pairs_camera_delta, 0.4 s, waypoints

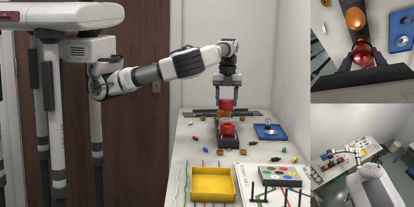R 285 -2 1715, 0 97 23, 100 2 -9, 57. Base. Camera 1389, 0 -97 -24

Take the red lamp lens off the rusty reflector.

position x=-3 y=+13 z=-24 rotation rx=-0.1 ry=+0.0 rz=+0.2 grip=-3 | base forward=-1 left=+0 turn_left=+0.0
